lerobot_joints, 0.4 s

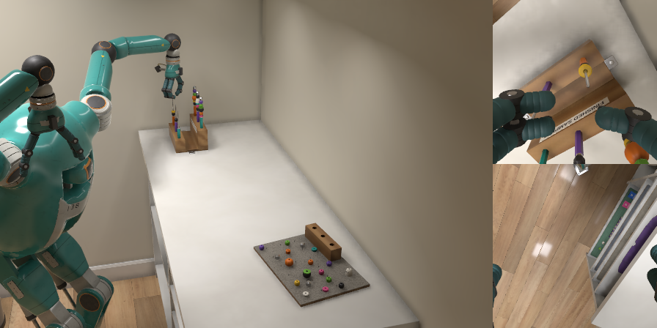R joints 169 100 -91 121 140 -115 4, 278 -284 1166, -1 0 -100, 47 88 0, 126, tips 0 -75 146, 12 74 147, -12 74 147. L joints 94 141 -93 71 -62 89 34, 144 750 989, 0 -2 -100, 11 99 -2, 30, tips 0 24 129, 12 -23 131, -12 -23 130. Torso joints 394. Base. Camera 1118 -1368 1772, -27 86 -43, 96 30 0
{"right_j1.pos": 169.1, "right_j2.pos": 99.8, "right_j3.pos": -90.6, "right_j4.pos": 121.3, "right_j5.pos": 139.8, "right_j6.pos": -115.5, "right_j7.pos": 3.9, "right_grip.pos": 100, "right_thumb_x.pos": 0.0, "right_thumb_y.pos": -74.9, "right_thumb_z.pos": 145.6, "right_index_x.pos": 11.5, "right_index_y.pos": 73.6, "right_index_z.pos": 146.7, "right_middle_x.pos": -11.5, "right_middle_y.pos": 73.6, "right_middle_z.pos": 146.7, "left_j1.pos": 94.1, "left_j2.pos": 141.2, "left_j3.pos": -92.6, "left_j4.pos": 71.1, "left_j5.pos": -61.7, "left_j6.pos": 88.6, "left_j7.pos": 34.2, "left_grip.pos": 24, "left_thumb_x.pos": 0.0, "left_thumb_y.pos": 24.5, "left_thumb_z.pos": 129.2, "left_index_x.pos": 11.5, "left_index_y.pos": -23.0, "left_index_z.pos": 130.8, "left_middle_x.pos": -11.5, "left_middle_y.pos": -23.1, "left_middle_z.pos": 130.4, "t1.pos": 394.3, "forward.pos": 0.0, "left.pos": 0.0, "turn_left.pos": 0.0}

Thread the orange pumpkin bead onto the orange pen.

{"right_j1.pos": 169.1, "right_j2.pos": 99.8, "right_j3.pos": -90.5, "right_j4.pos": 121.3, "right_j5.pos": 139.8, "right_j6.pos": -115.5, "right_j7.pos": 3.9, "right_grip.pos": 100, "right_thumb_x.pos": 0.0, "right_thumb_y.pos": -74.9, "right_thumb_z.pos": 145.6, "right_index_x.pos": 11.5, "right_index_y.pos": 73.6, "right_index_z.pos": 146.8, "right_middle_x.pos": -11.5, "right_middle_y.pos": 73.6, "right_middle_z.pos": 146.8, "left_j1.pos": 90.0, "left_j2.pos": 144.6, "left_j3.pos": -79.8, "left_j4.pos": 87.5, "left_j5.pos": -61.7, "left_j6.pos": 90.1, "left_j7.pos": 45.3, "left_grip.pos": 24, "left_thumb_x.pos": 0.0, "left_thumb_y.pos": 24.8, "left_thumb_z.pos": 129.3, "left_index_x.pos": 11.5, "left_index_y.pos": -23.2, "left_index_z.pos": 130.7, "left_middle_x.pos": -11.5, "left_middle_y.pos": -22.8, "left_middle_z.pos": 130.3, "t1.pos": 394.1, "forward.pos": 0.1, "left.pos": -0.1, "turn_left.pos": 0.0}
